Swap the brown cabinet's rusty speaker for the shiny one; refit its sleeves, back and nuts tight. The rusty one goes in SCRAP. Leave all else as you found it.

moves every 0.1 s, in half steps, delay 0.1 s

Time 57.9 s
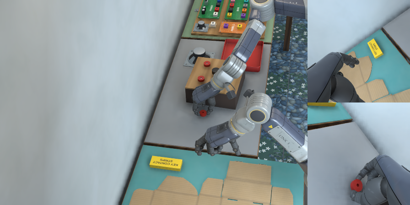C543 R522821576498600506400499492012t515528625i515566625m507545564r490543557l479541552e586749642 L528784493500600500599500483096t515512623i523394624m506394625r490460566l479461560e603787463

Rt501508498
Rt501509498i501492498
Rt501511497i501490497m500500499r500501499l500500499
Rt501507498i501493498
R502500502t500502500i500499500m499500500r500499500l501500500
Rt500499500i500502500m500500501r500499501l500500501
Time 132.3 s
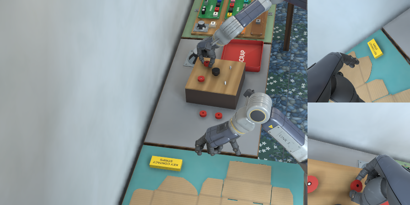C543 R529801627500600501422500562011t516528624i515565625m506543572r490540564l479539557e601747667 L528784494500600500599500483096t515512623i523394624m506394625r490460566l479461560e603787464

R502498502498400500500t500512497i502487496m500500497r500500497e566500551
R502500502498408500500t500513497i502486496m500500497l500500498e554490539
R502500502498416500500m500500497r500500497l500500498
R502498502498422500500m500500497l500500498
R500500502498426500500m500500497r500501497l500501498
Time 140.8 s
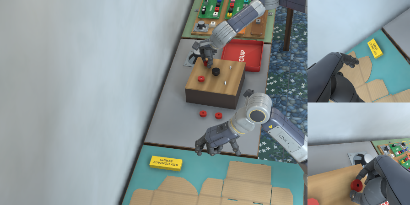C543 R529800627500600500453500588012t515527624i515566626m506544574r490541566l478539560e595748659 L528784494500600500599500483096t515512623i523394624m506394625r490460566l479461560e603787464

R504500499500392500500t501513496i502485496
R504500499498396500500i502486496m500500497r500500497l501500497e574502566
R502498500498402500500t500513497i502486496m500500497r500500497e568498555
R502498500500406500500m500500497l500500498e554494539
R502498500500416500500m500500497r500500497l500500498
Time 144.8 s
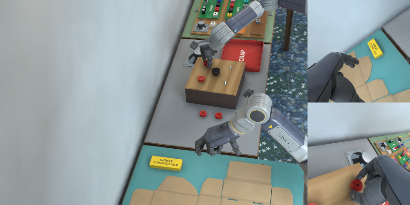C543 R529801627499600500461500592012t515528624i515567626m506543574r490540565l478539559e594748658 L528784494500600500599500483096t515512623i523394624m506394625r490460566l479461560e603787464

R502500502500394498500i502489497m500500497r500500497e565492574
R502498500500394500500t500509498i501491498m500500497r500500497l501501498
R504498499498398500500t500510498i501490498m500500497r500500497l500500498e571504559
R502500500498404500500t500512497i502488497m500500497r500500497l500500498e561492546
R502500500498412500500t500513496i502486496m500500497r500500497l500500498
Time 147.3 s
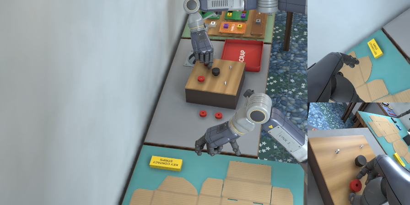C543 R529800627500600500525500403021t515522625i515572626m507544571r490541562l478540556e594752657 L528784493500600500599500483096t515512623i523394624m506394625r490460566l479461560e604787464

R505498503500588500500m500500502r500500502
R504498501500602502500r500500502l501500502e584524577
R504498499500604502500m500500502r500500502
R502498498498596502500e563494548
R500496498498586502500l500499501
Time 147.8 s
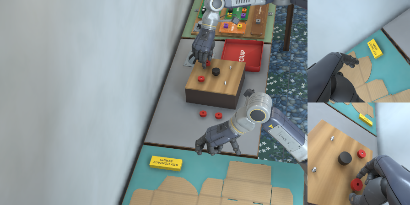C543 R530801628500600501444501417021t515522625i515572626m507544574r490540566l479540559e612756675 L529784494500600500599500483096t515512623i523394624m506394625r490460566l479461560e603787464

R502498500498580500500
R502500500498578500500
R502498500498576500500
R502498498500578500500
R502498498500582500500
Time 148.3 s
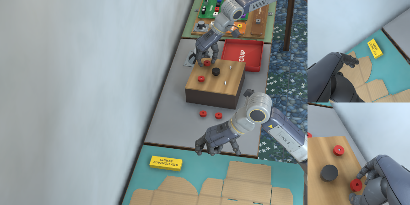C543 R530800627500600500402500479021t515522625i515572626m507544574r490540566l478539560e619749681 L528784494500600500599500483096t515512623i523394624m506394625r490460566l479461560e603787464

R500498500500586502500
R500500500500592500500
R502500500500602500500e429496443
R502498502500608500500
R500498502500610500500e424502418
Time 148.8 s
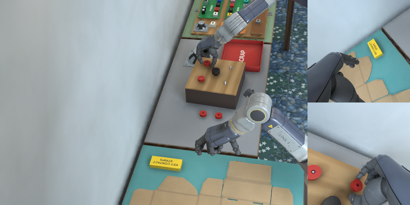C543 R530800627500600500422500562021t515522625i515572626m507544574r490540566l478539560e606746672 L528784494500600500599500483096t515512623i523394624m506394625r490460566l479461560e603787464

R502500500500596500500t500506500i500494500
R504500499502574498500
R506500499500540498500t500505500i500493500
R504500499500498498500t500501499i500497499
R502500502500456498500t501506498i501492497m500500499r500500499l501501499e521490531
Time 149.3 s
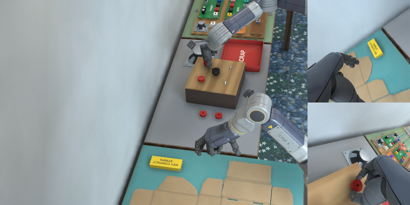C543 R529800627500600500475500597013t515527625i515567626m507544574r490540566l478539560e592748656 L528784493500600500599500483096t515512623i523394624m506394625r490460566l479461560e603787464

R502500502500422500500t501511497i502487496m500500497r500500497l501500497
R504498501500404500500t500512497l501500497e559490573
R504498501500400500500t500510498i502490498m500500497r500500497l501500497
R504498501498400500500t499511497i501489497m500500497r500500497l501500497e572498567
R502498502498398500500t499512497i501487497m500500497r500500497
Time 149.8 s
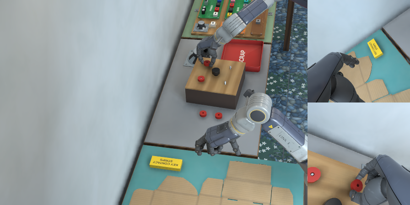C543 R530801627500600501413500549012t516528624i516566625m507544570r490540562l479539556e604746671 L528784494500600500599500483096t515512623i523394624m506394625r490460566l479461560e603787464

R502500502500404500500t499513497i502486496m500500497r500500497l500500498e556498541
R502498502500416500500m500500497r500501497l500500498e540496527
R502498502498424500500m500500497l500501498
R500500502498426500500m500500497r500501498
R501498504498426500500
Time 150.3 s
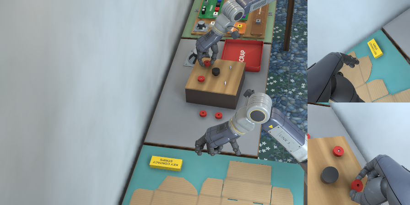C543 R530800627500600501405501468011t516529624i515566625m507544565r490541558l479540552e618746681 L528784494500600500599500483096t515512623i523394624m506394625r490460566l479461560e603787464

R501498504498424500500m500501498r500501498l500501499
R500500502500418500500e471530478
R500500502500414500500
R500498502500408500500t499513496r499501499l500501499
R500500502500402498500t498511497i501489497l500501500e422492436
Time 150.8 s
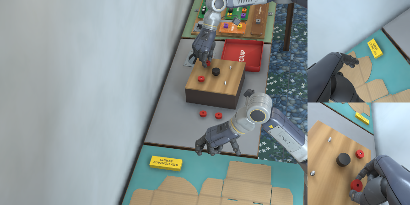C543 R530800627500600501455500411012t517528624i516565625m507545563r490542556l479541551e613755677 L528784494500600500599500483096t515512623i523394624m506394625r490460566l479461560e603787464

R500500500500414498500t499505499i500495499r500501500
R502498500500434500500t500499500i500501500r501499500l500499501
R502498500500462500500t500498500i500502500
Rt500497500i501503500
Rt500496500i500503500
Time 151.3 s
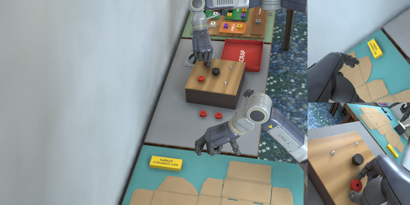C543 R529800627499600500513500401015t516526624i515568625m507545563r491542556l478541551e598753663 L528784494500600500599500483096t515512623i523394624m506394625r490460566l479461560e603787464

Rm500499502r500499502l501500501
Rt499498500m500499506r499501504l501498503
Rt499499500i500501500r499499504l501499505
R502500500500504500500m499500506
R502498500500520500500m499500505r500498504l500500502
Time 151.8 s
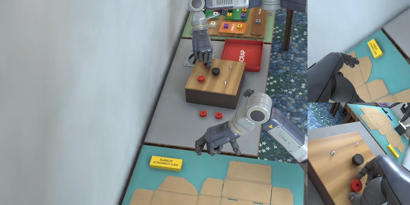C543 R529800627500600500512500401020t516523624i515571625m507544569r490541560l479539555e598752663 L528784494500600500599500483096t515512623i523394624m506394625r490460566l479461560e603787464

R504498501500542500500m500500502l500500502e531506536
R504500501500572500500m500500502r500500502
R504500501500592500500m500500502r500500502l500500502e571508563
R502498502500596502500
R502498500500592502500r500500502
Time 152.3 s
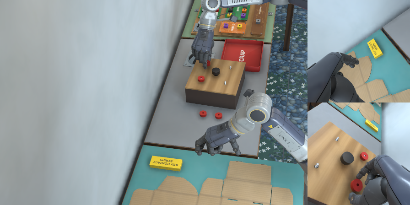C543 R530801628501600501454501411020t516523624i515571625m506543573r490540564l478539558e610754674 L528784494500600500599500483096t515512623i523394624m506394625r490460566l479461560e603787464

R502498498498584500500r500501501l501500501e536472527
R502498498498578500500
R502498500498574500500
R502498500498574500500e492474497
R502498500500576500500
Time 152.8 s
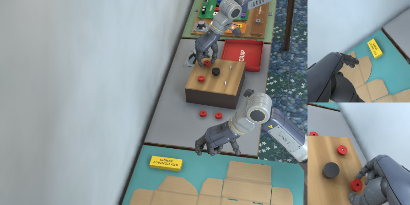C543 R530800627500600500405501469020t516523624i515571625m506544574r490540566l479539560e619746681 L528784494500600500599500483096t515512623i523394624m506394625r490460566l479461560e603787464

R502498500500582500500
R500498500500588502500
R500500500500594502500
R500500500500598500500e427494440
R502500500500602500500
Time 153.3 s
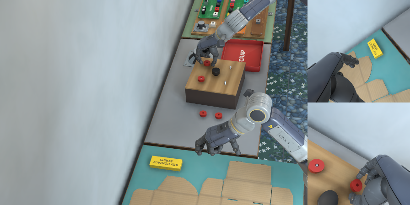C543 R530800627500600500413500549020t516523624i515571625m506544574r490540566l479539560e609743674 L528784494500600500599500483096t515512623i523394624m506394625r490460566l479461560e603787463

R502498500500602500500e428508421
R504500499500592498500
R504500499500572498500
R504502499500546498500
R504500501500520498500
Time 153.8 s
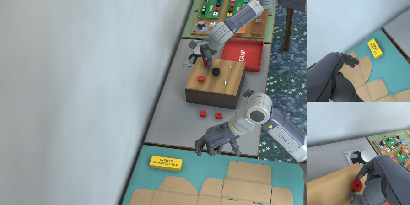C543 R529800627499600500475500597020t516522624i515571625m506544574r490540566l479539560e593745657 L528784493500600500599500483096t515512623i523394624m506394625r490460566l479461560e603787464

Re495494493
R502500502500500500500
Rt499505500i499495500
hold
Rt500505500i500494500
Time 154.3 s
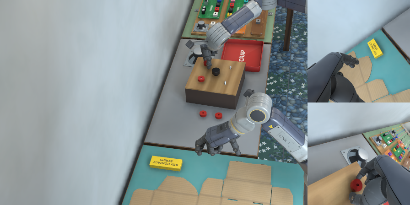C543 R530800627500600500480500598016t515525624i515569626m506544574r490540566l479539560e591745654 L528784494500600500599500483096t515512623i523394624m506394625r490460566l479461560e603787464

Rt500502500i500497500
Rt500505499i501494499l500500499
Rt501510497i502489497m500500497r500500497l500500497
Rt501514496i502485495
Ri502486496m500500497r500500497l501500497
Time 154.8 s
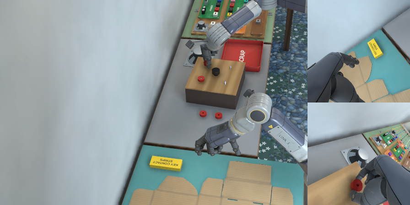C543 R530800627500600500480500598011t515528624i516566625m506544572r490540564l479539558e591745655 L528784494500600500599500483096t515512623i523394624m506394625r490460566l479461560e603787464

R502498500500492500500t502514496i502486496m500500497r500500497l501501498
R502496500500476500500m500500497l501501498
R502496502500462500500m500500497r500500497l500500498
R502496502500452500500m500500497l500500498
R502496502500446500500m500500497r500501497l500500498e528488539
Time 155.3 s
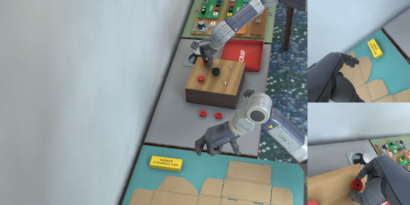C543 R530800627501600500459500591011t515529624i516565625m506544567r490540560l479540554e594744658 L528784494500600500599500483096t515512623i523394624m506394625r490460566l479461560e603787464

R502496500498444500500
R504496499498444502500m500501497l500501498
R504496501500446502500r499501498e538492539
R502498502500460500500
R502498502500482500500
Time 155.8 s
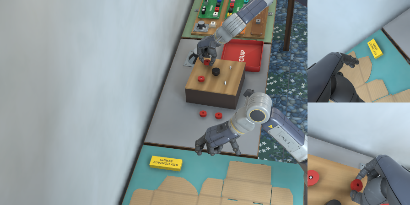C543 R530799627500600501419499559011t515529624i516565625m506545563r490541557l478541551e603742670 L528784494500600500599500483096t515512623i523394624m506394625r490460566l479461560e603787464

Rt503513497r500502499l500501500
hold
hold
R502488500
R502476498
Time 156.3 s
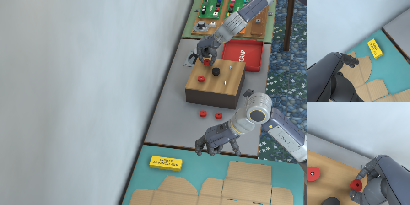C543 R530799627500600501417500555011t516529624i516565625m506545563r490543556l478542551e605742671 L528784494500600500599500483096t515512623i523394624m506394625r490460566l479461560e603787464

R507458489500498500500
R513446474500492500500
R522464444500480500500e490478489
R531490419498468500500e488490488
R536506408500464498500
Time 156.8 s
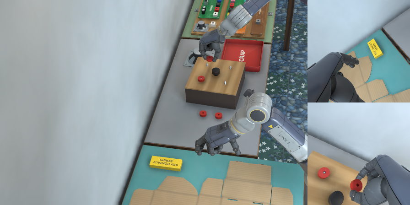C543 R533790618500600500411500546011t516529624i516565625m506545563r490543556l478542551e604737670 L528784494500600500599500483096t515512623i523394624m506394625r490460566l479461560e603787464

R535514404500464498500
R535518404498464500500e474510471
R537518406498466500500
R538516408500466500500
R536518408500464500500e470514460
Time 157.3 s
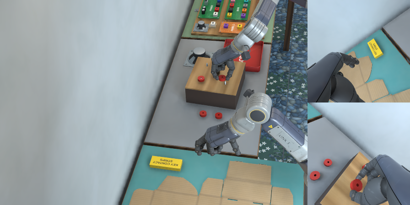C543 R543794591500600500401500513011t516529624i516565625m506545563r490543556l478542551e597739663 L528784494500600500599500483096t515512623i523394624m506394625r490460566l479461560e603787464

R534526410498462500500e472516461
R531538419498462500500e477520465
R524554440500476500500
R515568464
R510572484
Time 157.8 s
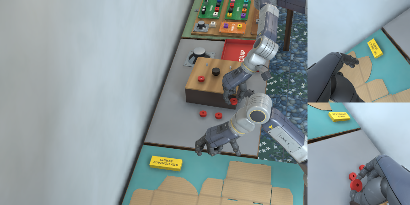C543 R550805570500600501401501484011t516529624i516565625m506545563r490543556l478542551e590744653 L528784493500600500599500483096t515512623i523394624m506394625r490460566l479461560e603787464

R506568497e501538496
R502550502e502524498
R502532502e502518498
R502522502e502514500
R500516502e502510502
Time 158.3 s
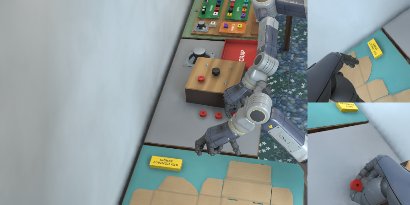C543 R551820569501600500401501485011t516529624i516565625m506545563r490543556l478542551e590753650 L528784494500600500599500483096t515512623i523394624m506394625r490460566l479461560e603787464

R500508502e500502500
hold
hold
R502500502t501507498i500493498
Rt501500500i500499500
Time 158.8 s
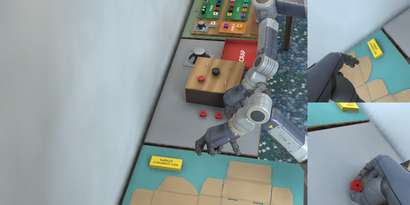C543 R551821569500600500401500485011t516528624i516565625m506545563r490543556l478542551e590754649 L528784493500600500599500483096t515512623i523394624m506394625r490460566l479461560e603787464

R502498502t500499500i500502500
R503494504t500498500i500503500
R502486502t500497500i500504500
R502474502t500494500i500506500m500499503r500499502l500499501
R499452504m500500506r500496504l501498505
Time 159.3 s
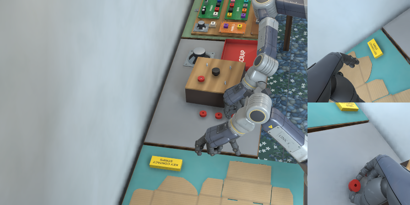C543 R551819569500600500401500485017t516524625i515569625m506545563r490543556l478542551e590754650 L528784494500600500599500483096t515512623i523394624m506394625r490460566l479461560e603787464

R495436509500502500500t500497500m500500506r500499505l500499503e499462510
R489432520500512500500m500500506r500499503l501498503
R480436529500526500500m500499505r500501504l501498503
R473448536498548500500m500499504
R468462543500566500500r500501503e486480474
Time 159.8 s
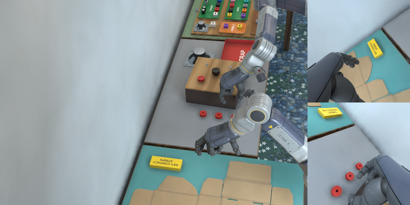C543 R547803574500600500400500500023t516520625i515573625m506543572r490541562l479539557e590745651 L528784494500600500599500483096t515512623i523394624m506394625r490460566l479461560e603787463

R461472552500574500500r500500502l500500502e484480470
R455476557500574500500
R456480561500574500500r500499501
R454480561502574500500r500499501l500501501e485498466
R454482561502574500500e487490461
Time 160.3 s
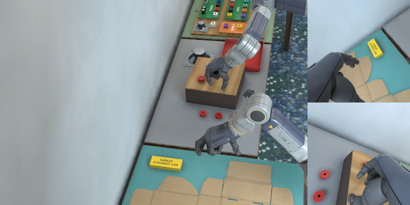C543 R535796589500600499424501565023t516520625i515573625m506543574r490541565l479538559e586742645 L528784493500600500599500483096t515512623i523394624m506394625r490460566l479461560e603787464

R456480559502572502500
R461482554502566502500
R468484545500556500500
R478490533500538500500
R487494522500522502500
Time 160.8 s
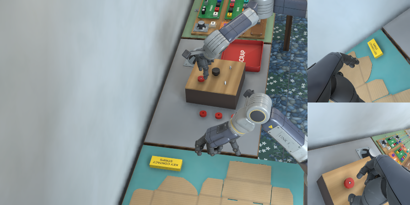C543 R523791603501600499476501597023t516520625i515573625m506543574r490540566l478539560e583741634 L528784493500600500599500483096t515512623i523394624m506394625r490460566l479461560e603787464

R495496511500510502500
hold
hold
R502508502
R502520502
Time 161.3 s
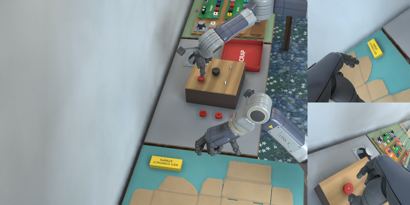C543 R522791604500600500483500599023t516520625i515573625m506543574r490540566l478539560e582741632 L528784493500600500599500483096t515512623i523394624m506394625r490460566l479461560e603787464

R502532502
R502538502e497514494
R502534502
R502522502
R505512503
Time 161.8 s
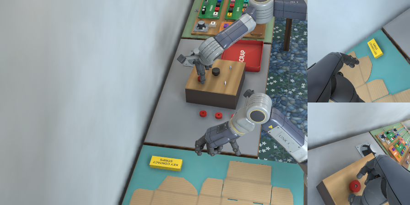C543 R522800604500600500483500598023t516520625i515573625m506543574r490540566l478539560e583745632 L528784493500600500599500483096t515512623i523394624m506394625r490460566l479461560e603787464

hold
R502498502
hold
Rt500505500i500497500
Ri500490500
Rt500505500
Rt500505500i500495500
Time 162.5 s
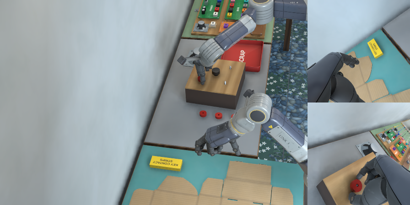C543 R522801605500600500483500598017t516524625i515569625m506543574r490540566l478539560e583746632 L528784493500600500599500483096t515512623i523394624m506394625r490460566l479461560e603787464

Ri500501500
Rt499502500i500498500
Rt500506498i501491498m500500499r500500499l501500499
Rt501513496i502483495m500500497r500500497l501500497
R502500502502498500500t501518494i503478492m500500497
R502498500502484500500i503480493m500500497r500500497l501500497
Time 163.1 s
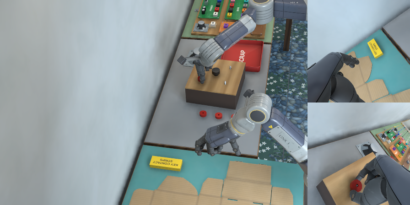C543 R522801605500600500483500599010t516528624i515565625m507543572r490540564l479539558e583746632 L528784494500600500599500483096t515512623i523394624m506394625r490460566l479461560e603787464

R502498500500466500500t501519494i503480493m500500497r500500497
R502498502498434500500m500500497r500500497l500500498e517490560
R502498502498406500500m500500497r500500497l500500498
R502498502500394500500e542488597
R502498502500392500500m500500497r500501497l500501498
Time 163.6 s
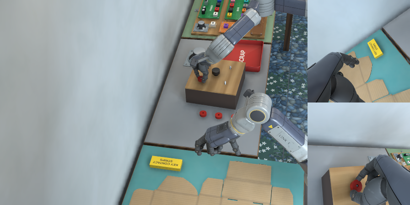C543 R522801605500600500439500579010t515529624i515564625m507543568r490540560l479539555e587744645 L528784494500600500599500483096t515512623i523394624m506394625r490460566l479461560e603787464

R502498502500392500500e552502584
R502498502498396500500e555500575
R502498502498406500500m500501498r499501499l500501498e544496554
R502498502498418500500
R502498502498424500500
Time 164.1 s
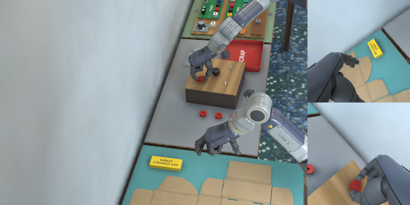C543 R522801604500600501400500491010t516529624i515564625m507544564r490541557l479541552e600743666 L528784494500600500599500483096t515512623i523394624m506394625r490460566l479461560e603787464

R500498502500424498500m500501499r500502499l500501500
R500498502500426498500
R500498502498424500500e490538483
R500498502498418500500
R500498502500414500500
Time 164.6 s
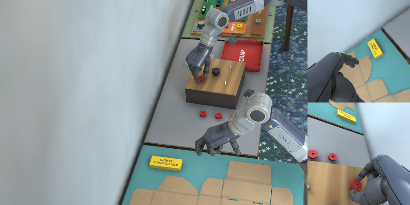C543 R522801604500600501432501427011t516529624i515564625m507545562r490543556l478542551e602752668 L528784494500600500599500483096t515512623i523394624m506394625r490460566l479461560e603787464

R502498502500412498500
R500500502500410498500e440486418
R500500502500416498500
R502498502500430500500
R502498502500460500500t498510498i502488497
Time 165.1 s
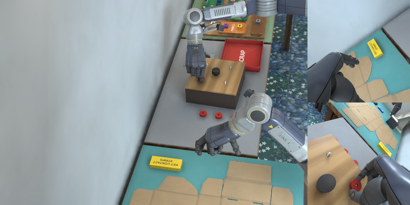C543 R522801604500600500508500400011t518529624i515564625m507545562r490543556l478542551e590752650 L528784494500600500599500483096t515512623i523394624m506394625r490460566l479461560e603787464

R502498502502500498500t499501500i500499500
R503500504502536498500t499499500i500501500
R503500504502566500500t500498500i500502500e543518579
R504498501500582500500t500496500i500503500
R506500501498588500500t499495500i500504500m500499502r500499502l500499501e555510577
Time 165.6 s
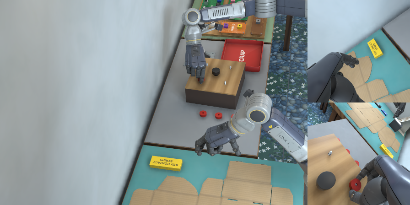C543 R521801605500600501498501400014t518527624i515567626m507545562r490543556l478542551e592753653 L528784494500600500599500483096t515512623i523394624m506394625r490460566l479461560e603787464

R504500501498590500500i500504499m500499507r500497503l501498503
R502498498498586500500t498498500m500498507r500497504l501498506e537478545
R502498498500580500500i500501500m499499507r500499506l500500504
R504498497500576500500m499500505l500500502
R504498497498576500500m500500502r500499503l500500502
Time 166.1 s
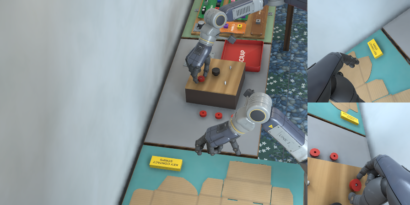C543 R522801605500600501425501434020t516522624i515572625m507543570r490540561l478540556e603749669 L528784494500600500599500483096t515512623i523394624m506394625r490460566l479461560e603787464

R502498500498576500500m500501502r500500502
R502498500500576500500r500500502
R500498500500582500500l501500501
R500498500500592502500m500500501r500500501
R502500500500600502500e448496431
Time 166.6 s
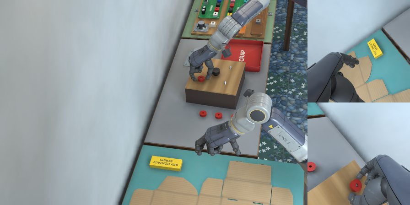C543 R522801605501600500400501501021t516522624i515572625m506544574r490540565l478540558e599741665 L528784494500600500599500483096t515512623i523394624m506394625r490460566l479461560e603787464

R502498502500606500500l500499501
R500498502500608500500e446504403 Le500500498
R502500500500610498500
R504500499500598498500t499505500i500495500
R506502499500574498500e475512423
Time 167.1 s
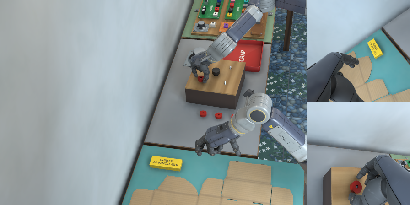C543 R521800605499600500447500585020t516522624i515572625m506543574r490540566l479539559e586742643 L528784494500600500599500483096t515512623i523394624m506394625r490460566l479461560e603787463

R506500501502538500500t500505500i500495500
R504498501500496500500t500504500i500495500
R502498502500454500500t500501500i500497500
R503500504500418500500t500508498i501490497m500500498r500500499l500500499e522488574
R502500502500398498500t501516495i503484494m500500497r500500497l501500497
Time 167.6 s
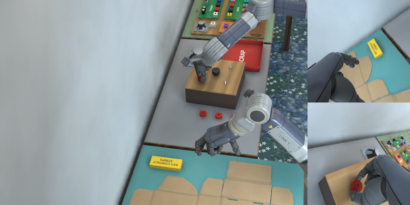C543 R522801604500600501463499593013t515527625i515567626m506543574r490540566l479539559e584743638 L528784493500600500599500483096t515512623i523394624m506394625r490460566l479461560e603787463

R504500501500392498500t500520494i503481494m500500497e546490595
R505498503498392500500t500519494m500500497r500500497l501501497e553492592
R505498503498392500500m500500497r500500497
R503498504500398500500m500500497r500500497l500500498e550500566 Le496498501
R501498504500410500500t499518494m500500497r500500497l500500498
